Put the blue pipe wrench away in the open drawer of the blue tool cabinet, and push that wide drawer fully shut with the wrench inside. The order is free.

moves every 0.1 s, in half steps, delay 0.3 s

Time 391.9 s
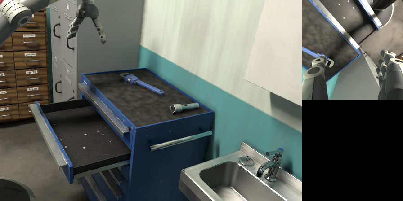C525 R425594635500600500403500523152t500408676i530590678m500590678r470590678e363559566

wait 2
Re502496496
R500502500e504490491
Re504484487
Re505480485
Re508478484
Re509476482
Re510474480
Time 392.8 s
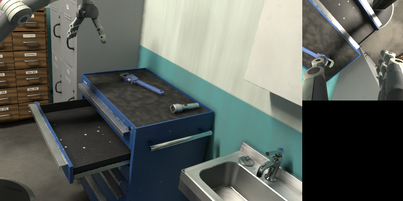C525 R425594635500600500403500523152t500408676i530590678m500590678r470590678e363557565

Re511472479
Re512470481
Re512470481
Re512472481
Re511472483
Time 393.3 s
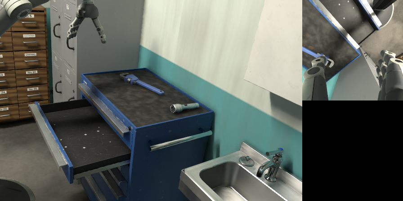C525 R425594635500600500403500523152t500408676i530590678m500590678r470590678e366550560

Re512472484
Re512474486
Re511476487
Re510480489
R500498500e507482490
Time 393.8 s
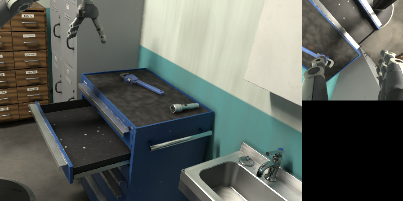C525 R425594635500600500403500523152t500408676i530590678m500590678r470590678e369542556

Re505486494
hold
R500498500e502494496
hold
hold
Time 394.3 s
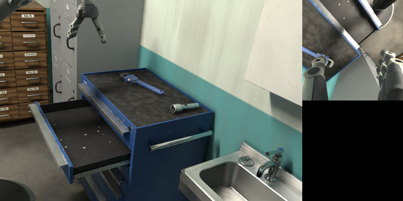C525 R425594635500600500403500523152t500408676i530590678m500590678r470590678e371536553

hold
hold
R509504500501508498500
R521514502502518496500
R540524504503530495500
R554530504505540494500
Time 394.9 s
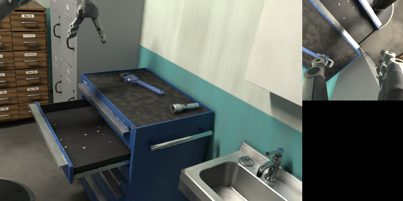C525 R425594635500600500403500523152t500408676i530590678m500590678r470590678e372535553

R563536504506548492500e526530506
R567540504506552492500e527534509
R568542507507552490500e525532512
R568542507505552489500e523532516
R568540507505552489500e522534520
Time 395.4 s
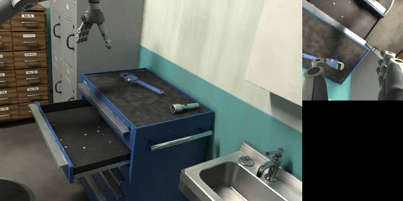C525 R436601636505600502415503552152t500408676i530590678m500590678r470590678e376540554

R571540506507554490500
R572542507507554490500
R574544508506552487500
R574548508506552487500
R574550508505552489500e522554546
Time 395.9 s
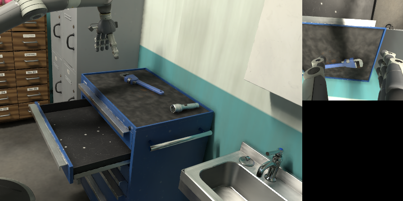C525 R456612638514599503451505587152t500408676i530590678m500590678r470590678e382550561

R572552507505552489500
R568552507505552489500
R559550507505554489500
R552548508506552487500
R544544506505548489500
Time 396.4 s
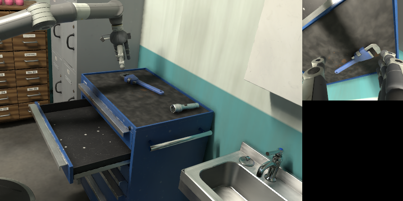C525 R476626640523597498500502600152t500408676i530590678m500590678r470590678e388563574

R536538504504542491500
R525528503504530493500
R514518503501518494500
R507506499
hold
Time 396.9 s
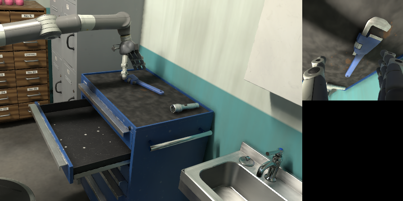C525 R489638641528595491546495589152t500408676i530590678m500590678r470590678e388578592

R500500500500500500500
hold
R499500502
hold
hold
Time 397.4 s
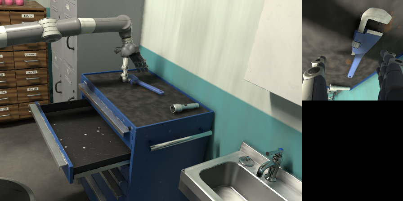C525 R491641641530595489553494585152t500408676i530590678m500590678r470590678e387582597

R502512501t500504500i500496500m500496500r500496500
R501524503t500512500i500488500m500488500r500488500
R500538504
R501542503t500510499i500490499m500490499r500490499
R500540500502500501500t500508499i500490499m500490499r500490499
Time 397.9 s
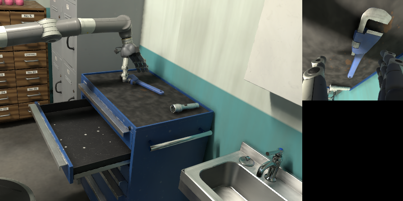C525 R491642641530595489553494585152t500408676i530589678m500589678r470589678e387582597

R499532497503500504500t500507500i500501500m500489500r500489500
R494516490503500508500t500506500m500488500r500488500
R488504483504500511500t500507500m500500501r500487500
R484502479506500514500t500507499r500488500
R480502472508500515500t500507499r500495500
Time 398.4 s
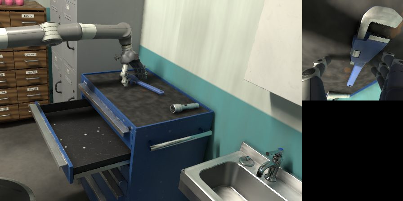C525 R492652642529595490553493585124t500424676i530576677m500572678r470571678e388587596

R480502472505500516500t500507499m500498500r500496500
R478502471505500516500t500506500m500498500r500499500
R480502477506502514500t500506500r500499500
R481502475505502513500t500505500m500498501r500499500
R481502475505500513500t500504500r500499500
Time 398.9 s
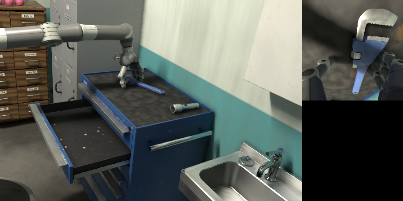C525 R487653637517598494553496584120t500434676i530581678m500577677r470558678e390586592

R480502477503500513500t500503500e505502471
R482500478
R485500481t500493501i500497501m500495502r500497501
R487498485t500502501i500492502m500490502r500491501
R489500490t500515501i500486503m500484503r500486501
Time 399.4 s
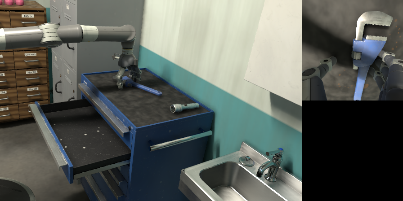C525 R482653631505600499554498584116t500440676i530581678m500579677r470562677e392585584

Rt500526499i500483503m500480503r500482500
R497500496
Rt500517498i500489501m500486501r500488499
Rt500511498i500490500m500489500r500490499
Rt500518494i500477497m500477497r500479497
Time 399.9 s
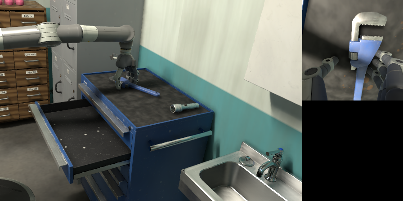C525 R480653629504600499554498584097t500449677i530570680m500569679r470553678e393582576

Rt500479500i500492497m500494497r500513500
Rt500473501i500493497m500495498r500519500
R499500497500500500500t500472501m500498498r500522500
R499498497t500487500r500508499
Rt500496500i500499499r500499500
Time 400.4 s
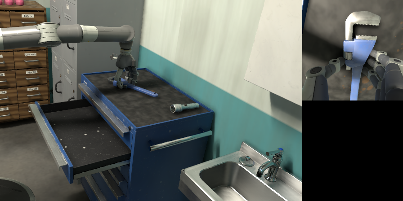C525 R480653629504600499554498584070t500463675i530556679m500555679r470540678e393582576

Rt500502500m500499500
R500498500t500506500i500498500m500498501r500495500
R502498505t500506500i500499501m500499501r500495500
R503500508501498503500t500505500r500495500
R502500510t500505500i500500501r500495500
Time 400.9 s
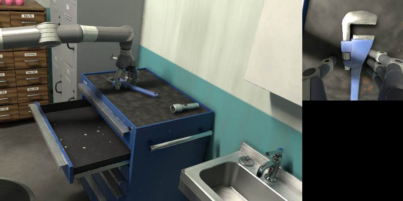C525 R480653628504600499554498584092t500439676i530554677m500554677r470557678e393582576

R502500510502498501500t500505500r500495500
Rt500505500r500495500
Rt500505500r500495500
Rt500505500r500495500
Rt500505500r500495500
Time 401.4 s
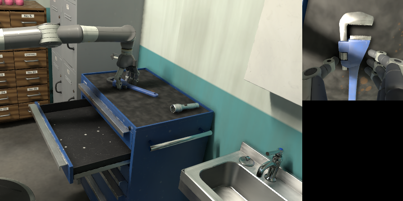C525 R480653630503600500553498585084t500447676i530553678m500553678r470550678e393584580

Rt500499500r500495500
Rt500499500r500495500
Rr500495500
Rr500495500
Rr500495500
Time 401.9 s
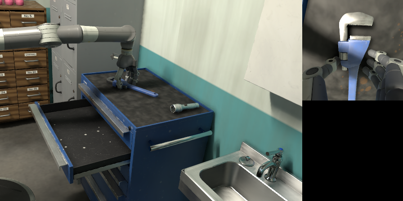C525 R480653630503600501553498585079t500451676i530553678m500553678r470543678e393584580

Rr500495500
Rr500495500
Rr500495500
Rr500495500
Rr500495500
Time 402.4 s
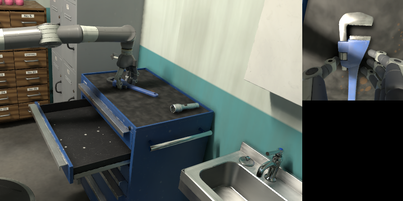C525 R480653630503600501553498585080t500450676i530553678m500553678r470536678e393584580

Rr500495500
Rr500495500
R500500500t500501500i500499500m500499500r500499500
Rt500513498i500493500m500493500r500495498
R500500500t500524495i500487499m500487499r500490496
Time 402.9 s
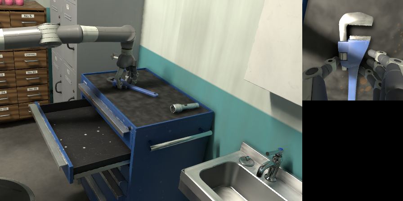C525 R480653630503600501553498585080t500450676i530553678m500553678r470529678e393584580

Rt500531493i500484499m500484499r500485496
Rt500527494r500483495
Rt500530493i500485498m500486499r500479495
hold
hold
Rm500487498r500479494
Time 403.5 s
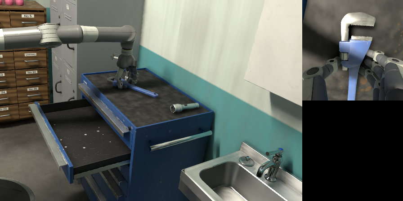C525 R480653630503600501553498585068t500455675i530546678m500546678r470529678e393584581

R499496502
R497484501
R498464499
R497440496
R495422497
R494432499
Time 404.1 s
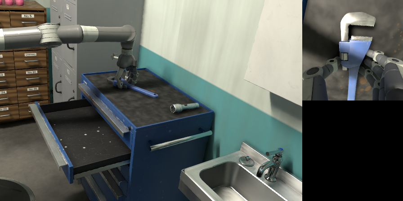C525 R480653631503600501553498585068t500455675i530546678m500546678r470529679e393584581

R496454498
R498478499
hold
hold
hold
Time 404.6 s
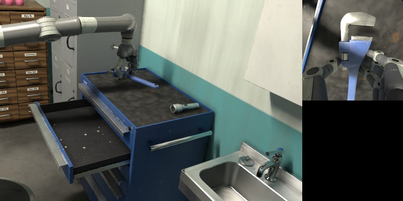C525 R480638630503600501553498585068t500455675i530546678m500546678r470529679e391577583

hold
hold
hold
R498492499
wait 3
R489494486500502500500
R478494471498504499500e509472424
R469490454498508499500e503466399
R461490447501510498500e499462390
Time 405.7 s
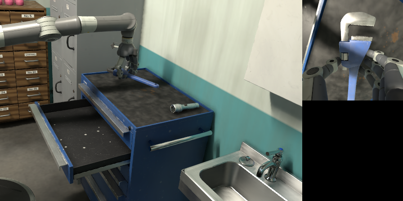C525 R479638630502600501553498585068t500455675i530546678m500546678r470529679e391577584

R452494436501510498500e491458384
R442494424502512501500
R439492416502514501500
R439492412500514500500
R438494413499514502500e460474400
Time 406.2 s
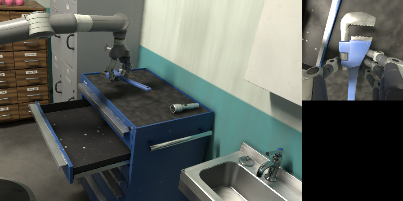C525 R469638616504600499560498580068t500455675i530546678m500546678r470529679e391568557

R437494415499516502500
R447494427499514502500
R464492451499508502500
R477494471499504502500
R482496478499504502500e479476488
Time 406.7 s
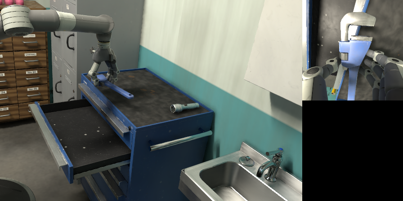C525 R453638592504600499571498571068t500455675i530546678m500546678r470529679e380559527

R481496475500504500500e467436513
R479492474498504499500e458416526
R477490471498506499500e456420530
R471496459500508500500r500478493e448416532
R465498445500510500500e439414537
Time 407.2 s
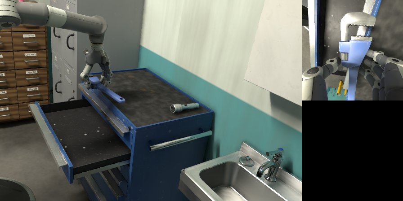C525 R447638583504600499574498567068t500455675i530546678m500546678r470529679e372551520

R459502439499512497500e438424534
R453522437499516497500e447442530
R452546434498518499500e463462524
R462568446500512500500e490484524
R475584465500506500500e516500530
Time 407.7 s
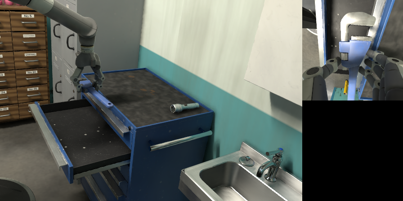C525 R437640570504600498580498560068t500455675i530546678m500546678r470529679e358529529

R487594485e537516538
R494598495e548526542
R496598498e554536536
R498598499
R500598500
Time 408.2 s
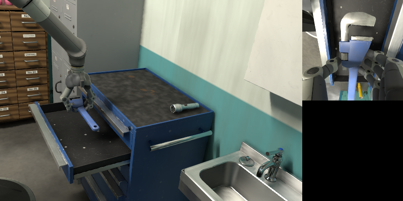C525 R430663560504600498585498553068t500455675i530546678m500546678r470529679e358526536

R500594500
R499582502
R499566502
R499544502
R498528499
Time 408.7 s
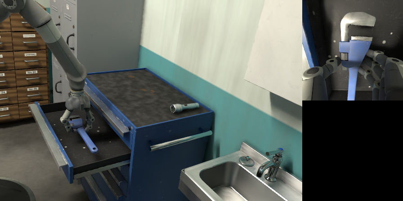C525 R430691559504600498585498553068t500455675i530546678m500546678r470529679e373539541

R497518501
R499512502
R500504500
R500498500
hold
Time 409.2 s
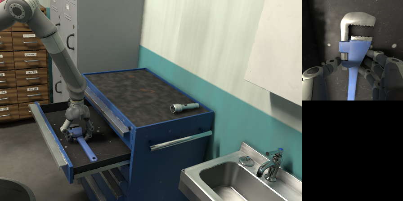C525 R430703560504600498584498554068t500455675i530546678m500546678r470529679e380548543

hold
hold
Rt500528494i500486498r500479493
R498498499t500514498i500493499m500494499r500490497
Rt500499500i500501500m500501500r500500501
Rt500499500i500502500m500502500r500502500
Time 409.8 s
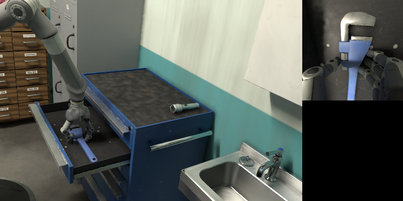C525 R430703560504600498584498554068t500455675i530546678m500546678r470529679e380549544

Rt500498500i500503500m500503500r500503500
Rt500497500i500504500m500504500r500504499
Rt500492500i500508500m500508500r500513499
Rt500484500i500514500m500514500r500526499
Rt500488500i500510500m500510500r500524499
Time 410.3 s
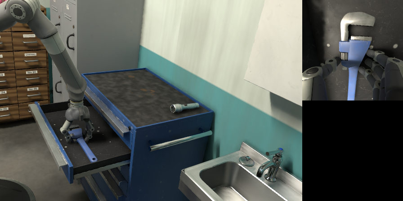C525 R430703559504600498584498554073t500452676i530548678m500548678r470531679e380549544

Rt500494500i500503500m500504500
Ri500499500m500499500r500507500
R500490500
R500474500
R500448500e475468488
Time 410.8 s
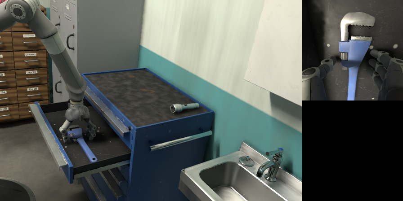C525 R430703560504600498584498554098t500439676i530560678m500560678r470557678e380549544

R498424499e461452483
R493410492
R483404480504500497500
R469418458506500496500e432436471
R456444431506500496500e434444476
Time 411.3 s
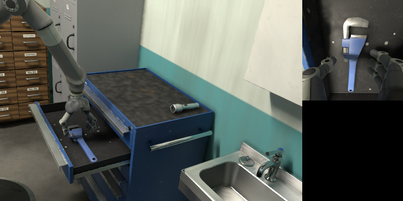C525 R430690559505600497584497554096t500439676i530559678m500559678r470559678e375542542

R449468414504502496500e441456480
R445482408504502497500e448466479
R443490407505500498500e454476475
R442496404505500498500e459482471
R446504406504500496500e468490471
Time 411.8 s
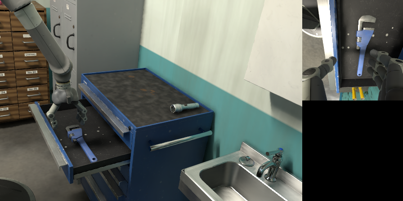C525 R419674543509600501584491553096t500439676i530559678m500559678r470559678e357525536

R451510411504500496500e480494481
R453516414504500497500e493502488
R455520415502500496500e502506487
R455528415502500496500e512514484
R459540421504500497500e523526476
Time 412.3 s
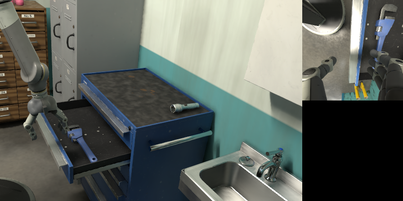C525 R405674518513599506584486553096t500439676i530559678m500559678r470559678e347521529

R466552434504500497500e533538469
R481562457503500495500e540546469
R496562480502500496500e541546476
R513544502501500498500e538536496
R527524513e534522517
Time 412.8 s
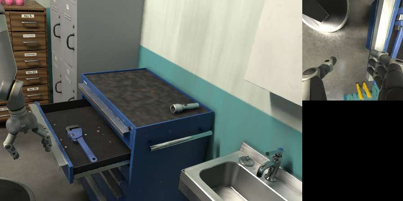C525 R394685497516598510584481551096t500439676i530559678m500559678r470559678e351527522

R532508520e533512532
R538502523501500498500e530508535
R549502531504500493500e526510529
R563508540506500487500i500504500m500504500e530516526
R573508545509500487500i500505500r500505500e534522530
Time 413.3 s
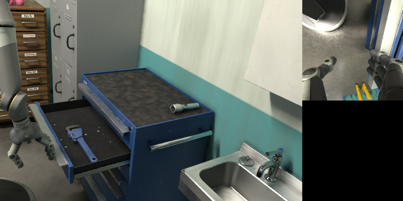C525 R399693499518598511583479551094t500439676i530556678m500556678r470556678e361536523

R579508548510500485500i500506500m500505500r500505499e530522521
R580508551510500485500m500506499r500506499e524522510
R580508551511500483500i500506500e525524512
R580508551511500483500i500506499m500506499e524526510
R580508551509500482500r500505500
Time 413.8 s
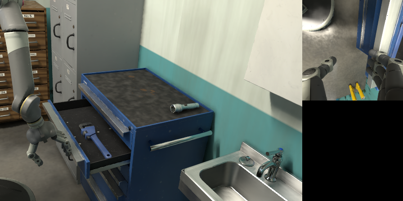C525 R416695509529594518580466549094t500439676i530556678m500556678r470556678e369540529

R580508551509500482500i500506499r500505500
R578506550511500483500m500505500
R580506551511500483500m500505500
R576506549511500483500i500506500e525534512
R565504541509500487500e526530524
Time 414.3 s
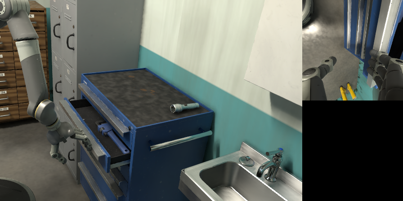C525 R437698522542587526574450546096t500440676i530558678m500558678r470558678e375547530

R550502534505500489500m500504500e519522516
R535500524504500493500i500504500e511514510
R525498517
R522498515i500503500m500502500
R523496516r500501500
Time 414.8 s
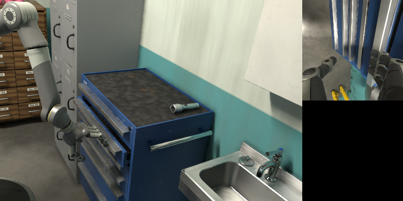C525 R453700532552580532568439542097t500440676i530560678m500560678r470560678e381555533

R525496517i500502500m500501500
R522498515
R516500512i500499500m500498500r500498500
R515498510i500498500
R513500509m500499500r500499500
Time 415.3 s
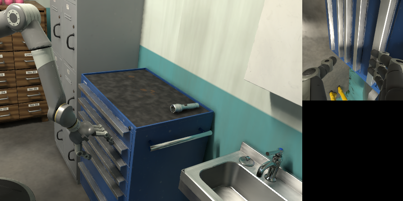C525 R459700536552579532567439541098t500440676i530562678m500561678r470561678e383557535

hold
Ri500503500
Ri500504500m500504500r500503500
R504502504i500505501m500504501r500504501
R495502497m500505501
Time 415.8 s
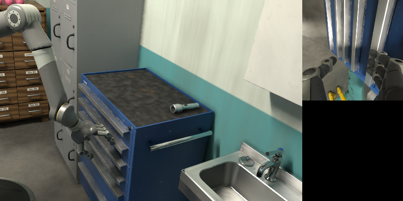C525 R460699536553578533566438541093t500440676i530556678m500556678r470556678e383558536

R480500490i500506501r500505501
R460494478i500504500r500503500
R444486465i500500499m500500499r500500499
R435476459i500498499m500499499
R435466459r500498499
R443466467m500499500r500499500e479464498
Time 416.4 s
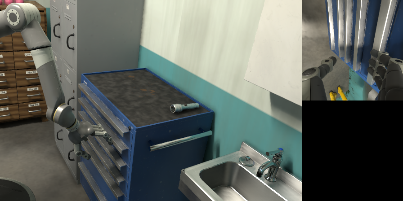C525 R456699534553579532567438541098t500439676i530561679m500560679r470560679e382556534

R455472473i500499500e486474506
R472482484e488482501
R481488488e490488497
hold
hold
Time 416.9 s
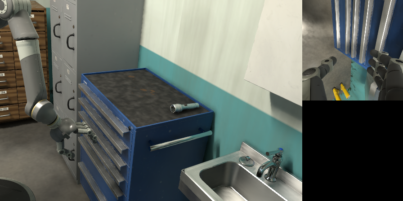C525 R440691524553579532567438541096t500440676i530559678m500559678r470559678e375547532

R502500501
hold
hold
hold
hold
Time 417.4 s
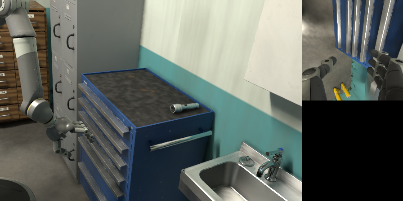C525 R438690523552579532567439541096t500440676i530559678m500559678r470559678e374545531

hold
hold
hold
hold
hold
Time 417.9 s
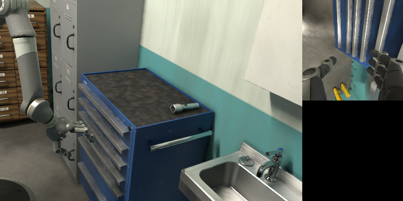C525 R438690523552579532567439541096t500440676i530559678m500559678r470559678e374545531

hold
